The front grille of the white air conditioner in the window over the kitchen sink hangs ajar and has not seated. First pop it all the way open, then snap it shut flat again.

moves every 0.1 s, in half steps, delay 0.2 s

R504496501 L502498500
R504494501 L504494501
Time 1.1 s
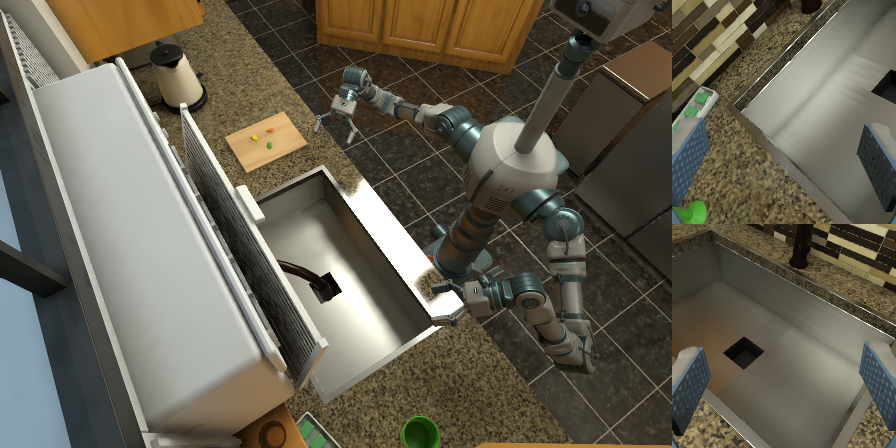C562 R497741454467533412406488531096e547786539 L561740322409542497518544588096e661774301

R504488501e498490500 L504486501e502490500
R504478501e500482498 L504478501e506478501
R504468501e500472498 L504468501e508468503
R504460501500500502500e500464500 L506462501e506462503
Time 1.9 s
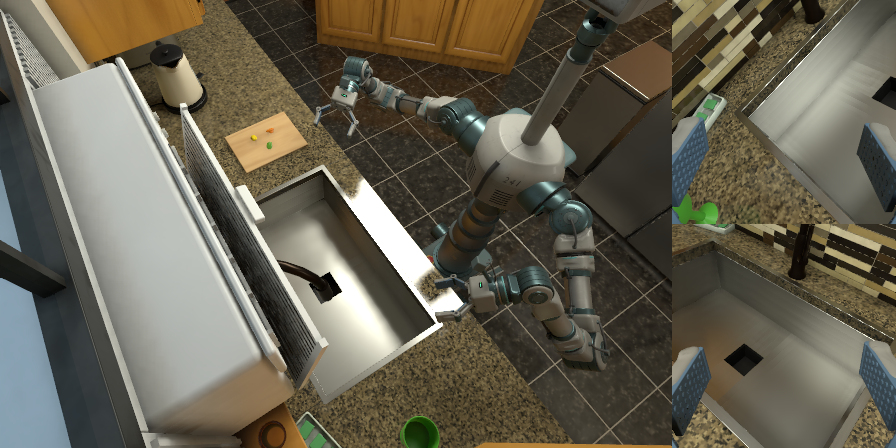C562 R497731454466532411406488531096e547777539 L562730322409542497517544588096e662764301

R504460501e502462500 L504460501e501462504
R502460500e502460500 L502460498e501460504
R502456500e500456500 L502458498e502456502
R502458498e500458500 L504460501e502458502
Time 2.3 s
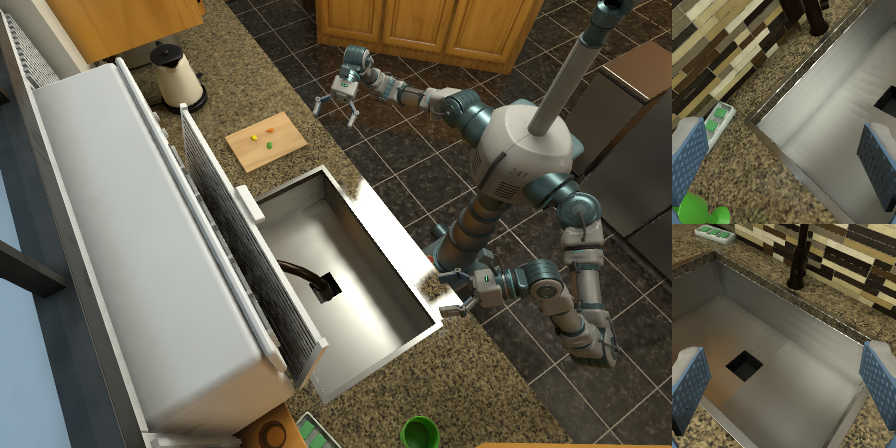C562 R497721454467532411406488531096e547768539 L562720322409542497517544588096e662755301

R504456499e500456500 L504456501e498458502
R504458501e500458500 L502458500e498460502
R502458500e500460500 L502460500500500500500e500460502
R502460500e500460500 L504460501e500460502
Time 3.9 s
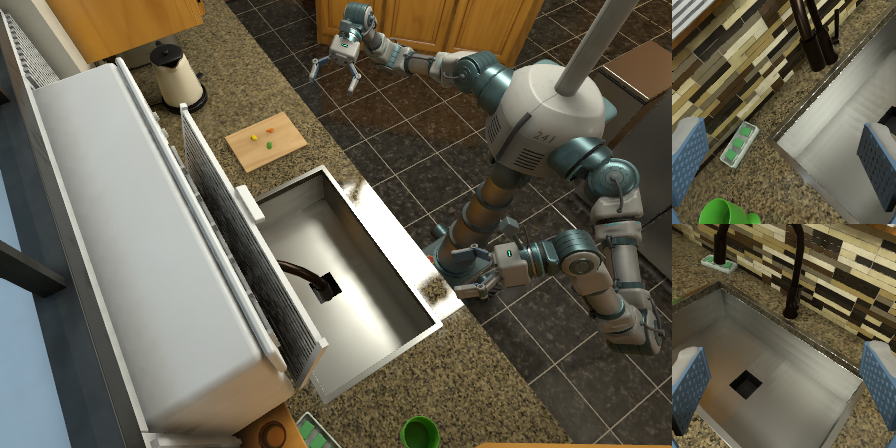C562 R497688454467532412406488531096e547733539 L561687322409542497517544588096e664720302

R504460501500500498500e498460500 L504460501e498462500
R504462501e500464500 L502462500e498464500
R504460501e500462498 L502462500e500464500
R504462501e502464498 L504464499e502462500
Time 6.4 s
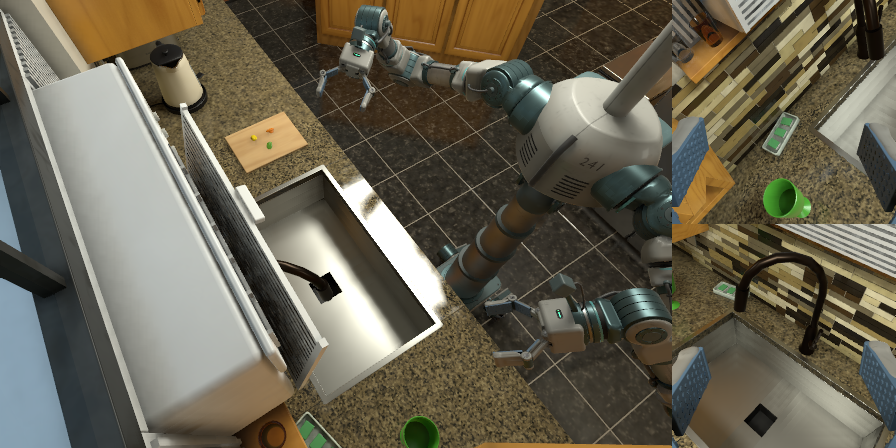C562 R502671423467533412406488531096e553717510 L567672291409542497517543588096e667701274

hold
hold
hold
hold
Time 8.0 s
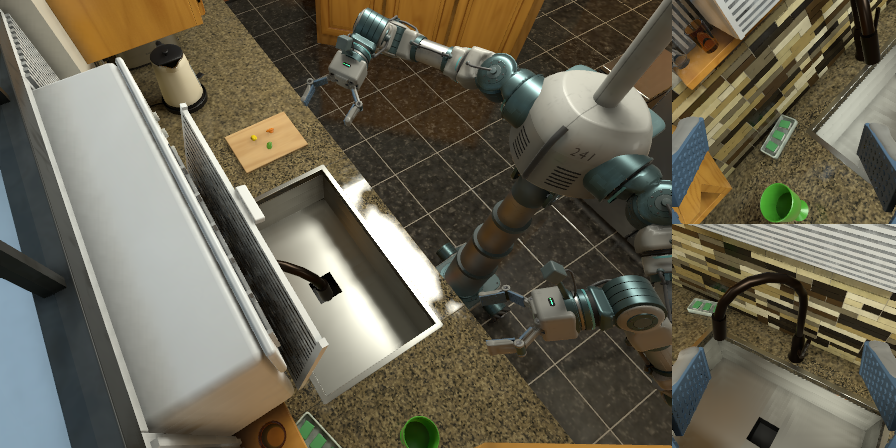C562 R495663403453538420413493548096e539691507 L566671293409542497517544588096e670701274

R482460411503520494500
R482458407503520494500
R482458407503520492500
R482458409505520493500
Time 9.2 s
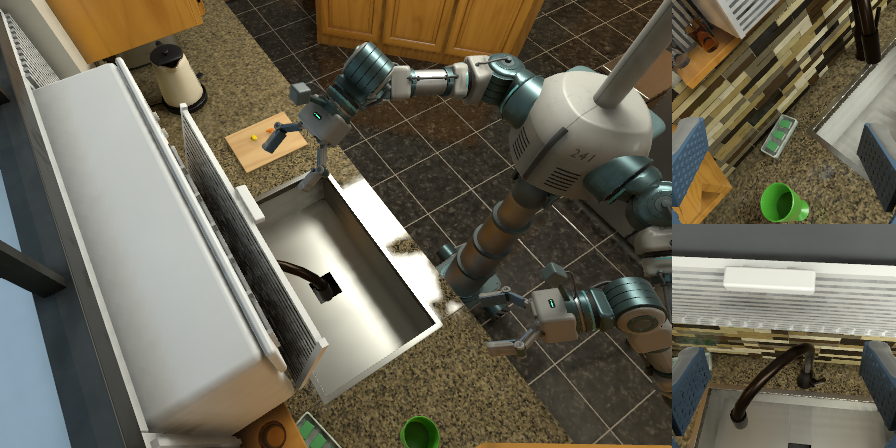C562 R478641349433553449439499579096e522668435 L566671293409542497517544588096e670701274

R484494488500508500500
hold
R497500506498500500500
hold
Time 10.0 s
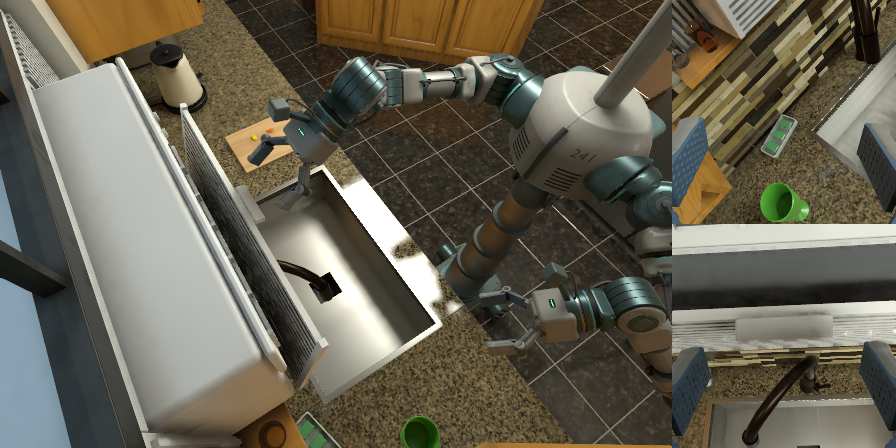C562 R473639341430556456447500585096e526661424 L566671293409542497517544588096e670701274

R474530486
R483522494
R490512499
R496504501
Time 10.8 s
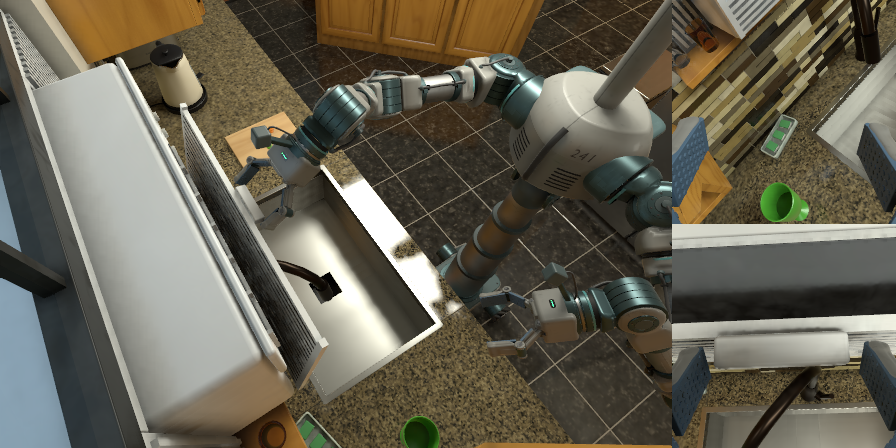C562 R466648337430556456447500585096e526665422 L566671293409542497517544588096e670701274

hold
hold
hold
hold
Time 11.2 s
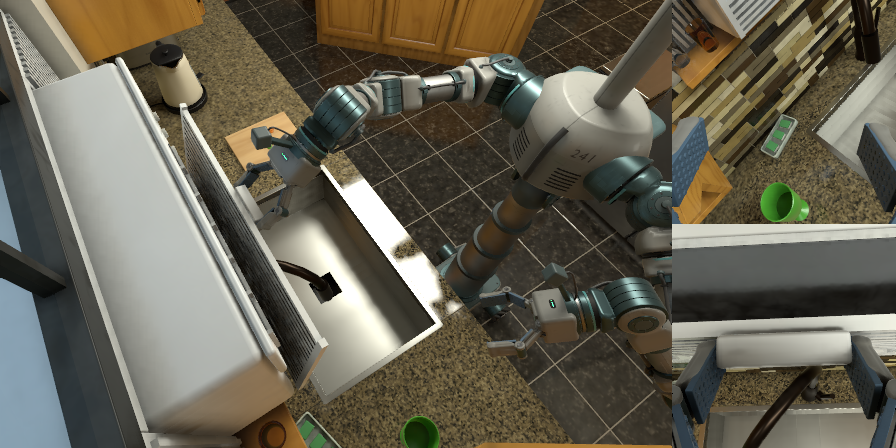C562 R466648336430556456446500584079e526665422 L566671293409542497517544588096e670701274

hold
R512502514498500502500
R525508524495500505500
R540516534493500509500
R551524539492500511500
R553532541492500511500
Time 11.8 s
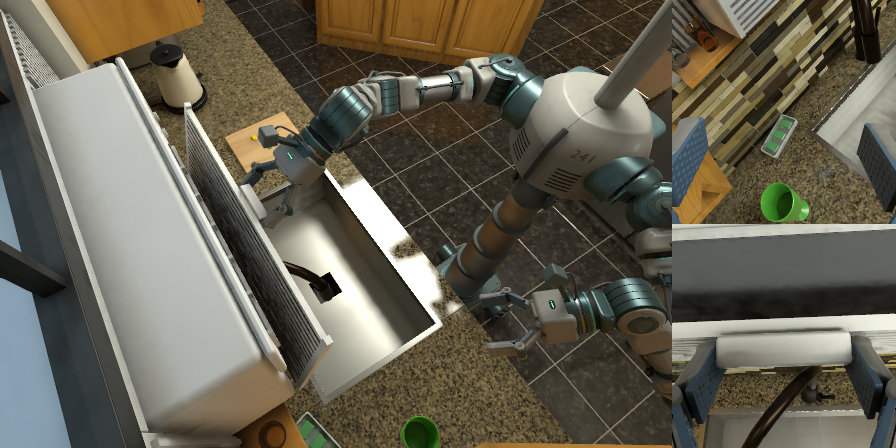C562 R468649338429553454446500584079e525668426 L566671293409542497517544588096e670701274

R551536539492502511500e488556541 Le500502500
R542534534495502509500e494546531
R531528526497502508500e497534522
R520518519497502504500
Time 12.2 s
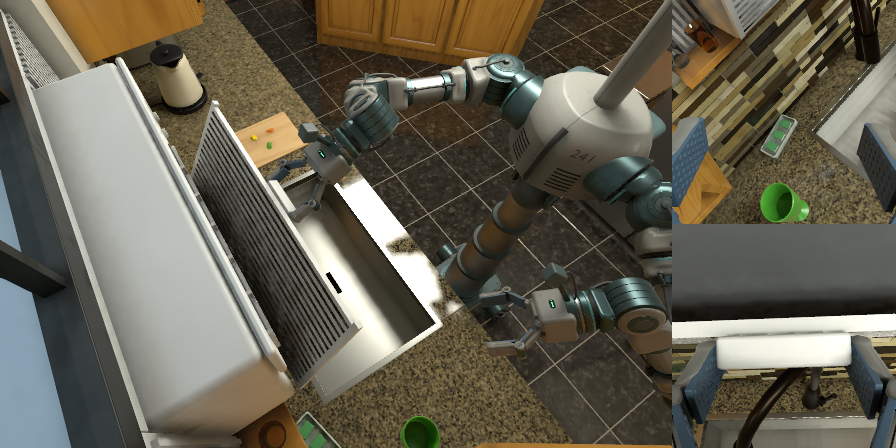C562 R479656345424542450446501584080e521680438 L566671293409542497517544588096e670701274

R510510514500504502500
R505504511
hold
hold
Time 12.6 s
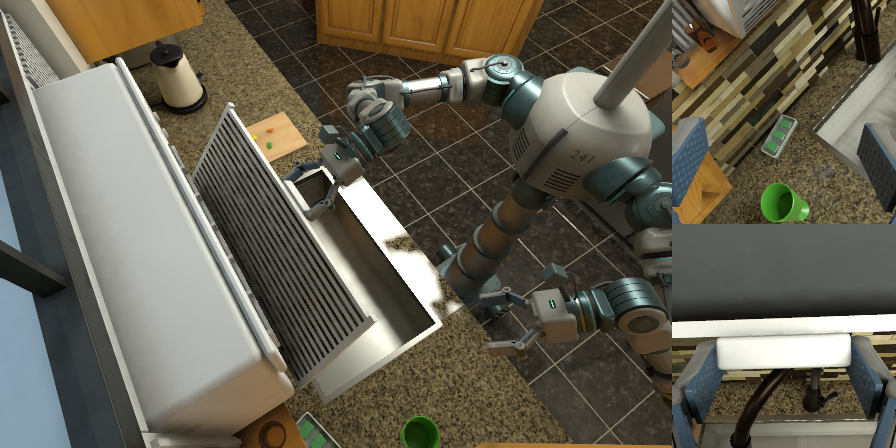C562 R484660348423537449445501584080e520686442 L566671293409542497517544588096e670701274

hold
R490488501
R471472488503502496500
R447452473503502494500
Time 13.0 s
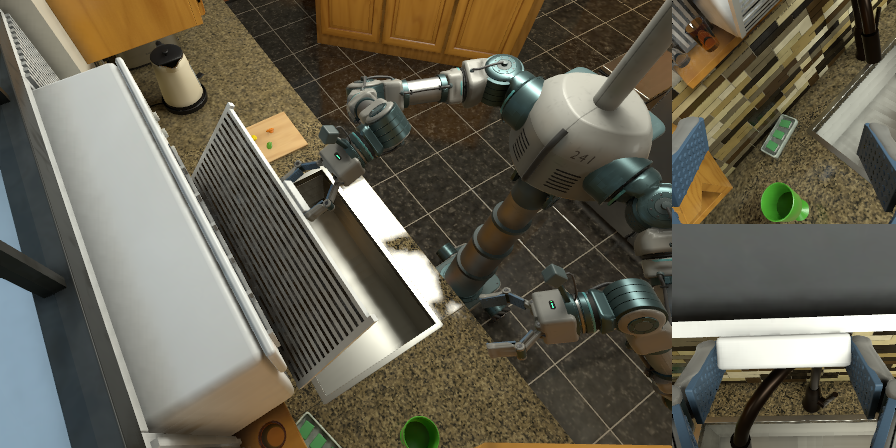C562 R484660348422537449445501584079e520686442 L566671292409542497517544588096e670701274

R430446462503502496500
R421450457501502496500
R419460457501500496500
R425470460499498496500
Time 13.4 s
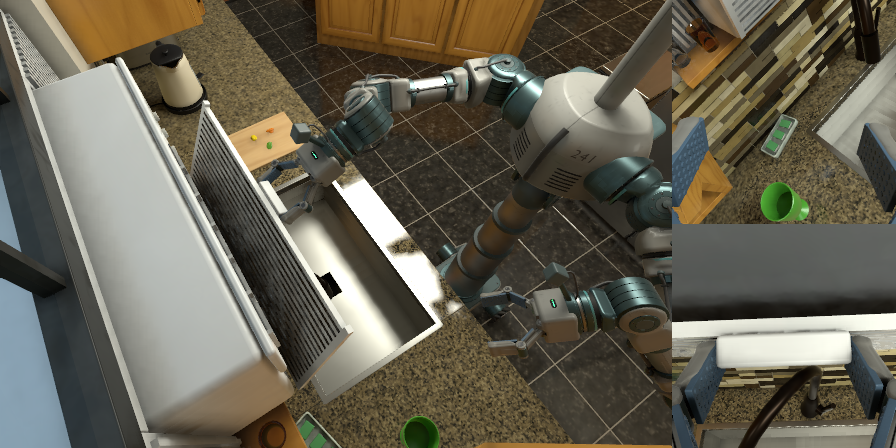C562 R473651341424543452447500585080e522677433 L566671293409542497517544588096e670701274

R434480465499498496500
R451488475
R464492483
R473494490496498497500
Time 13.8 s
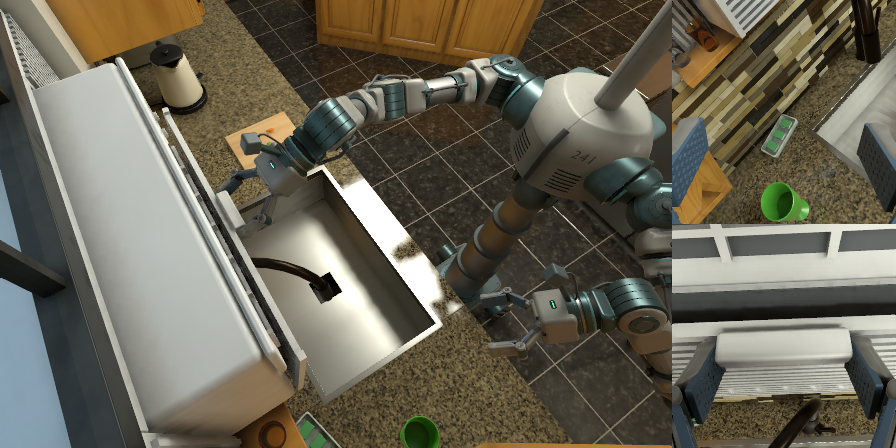C562 R458646331425547454447499585080e528665419 L566671292409542497517544588096e670701274

R482494496
hold
R490496501
hold
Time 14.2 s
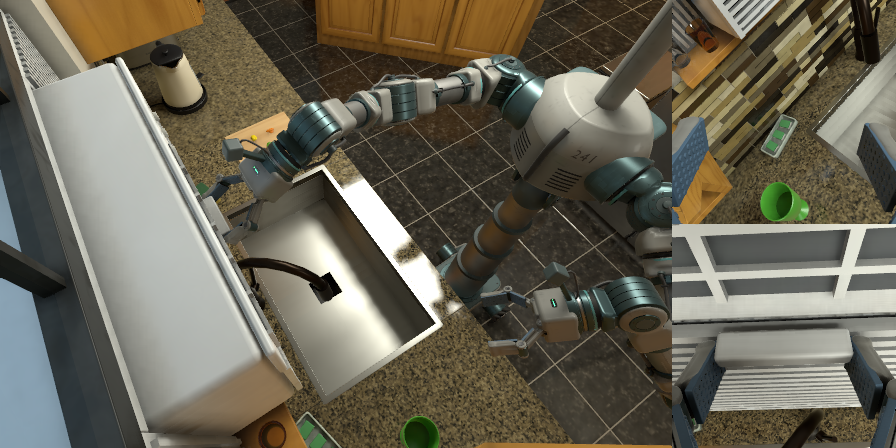C562 R454645329426548454447499585080e532659413 L567671293409542497517544588096e670701274

hold
R492496501496500499516
hold
R492496501
hold
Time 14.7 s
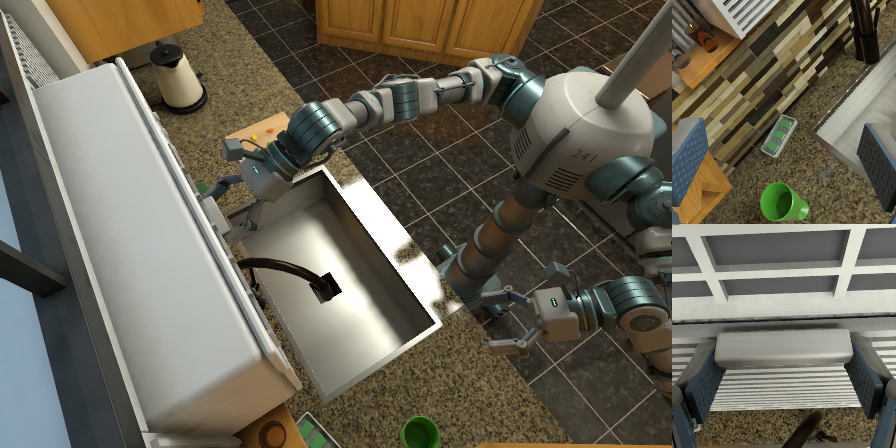C562 R454645329426548454447499585080e533659412 L567671293409542497517544588096e670701274

R509494509
R526482520
R546468532
R566454547
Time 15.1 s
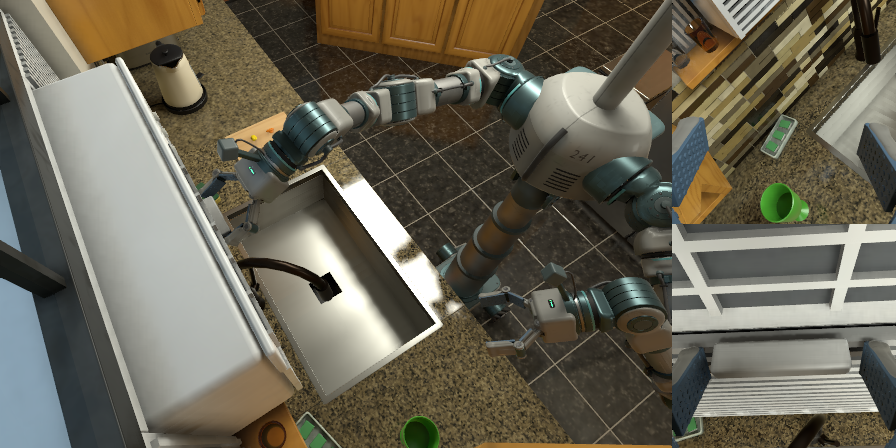C562 R452645328426548453446500584096e533659412 L566671293409542497517544588096e670701274

R577448557 L501496506
R579448557
R572452550
R557460538
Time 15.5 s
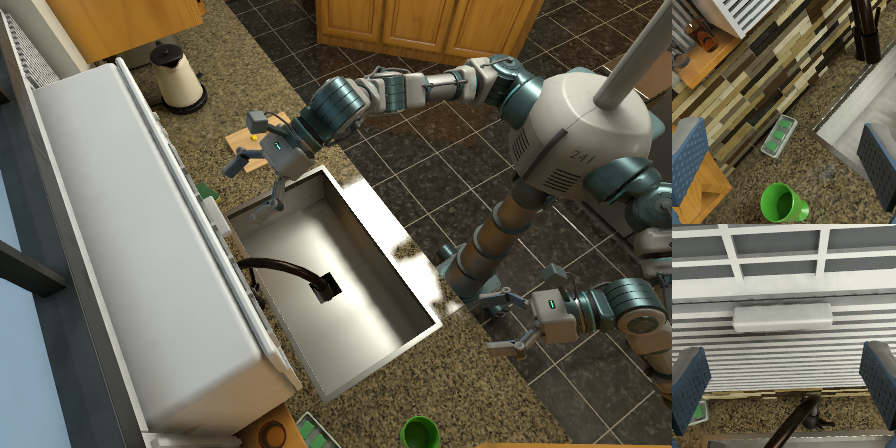C562 R465637336425547453447500585096e527661422 L566671293409542497517544588096e670701274

R541470528
R522484517
hold
R501498504500500500500
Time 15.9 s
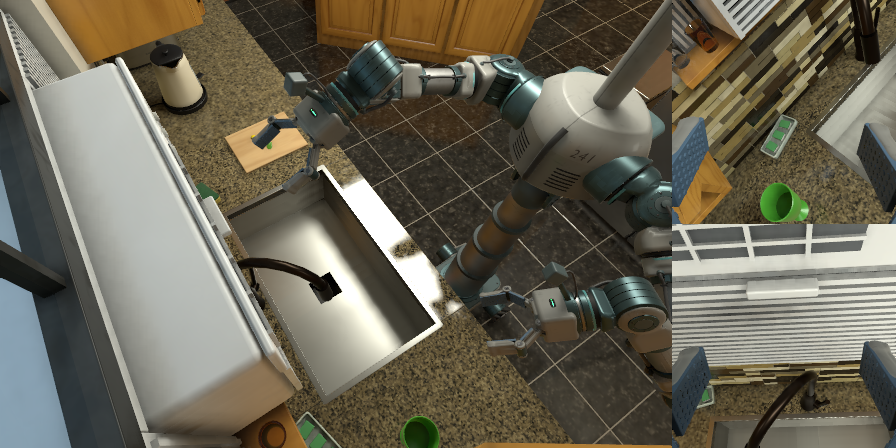C562 R477629344425547453447500585096e526659428 L566671293409542497517544588096e670701274

hold
hold
hold
hold
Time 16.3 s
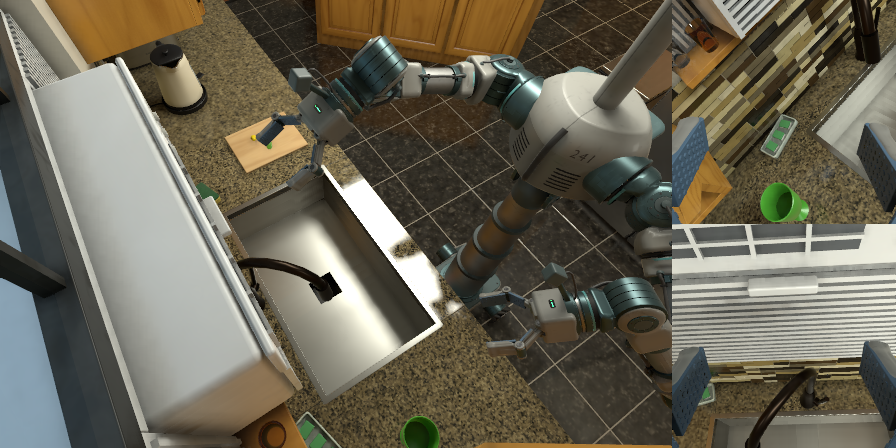C562 R478629345425547453447500585096e526659428 L566671293409542497517544588096e670701274

hold
hold
hold
hold
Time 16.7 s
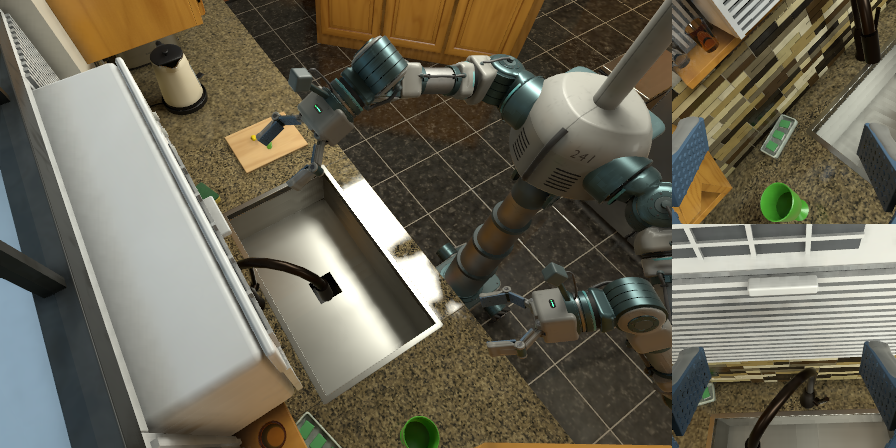C562 R478629345425547453447500585096e526659428 L566671293409542497517544588096e670701274

done
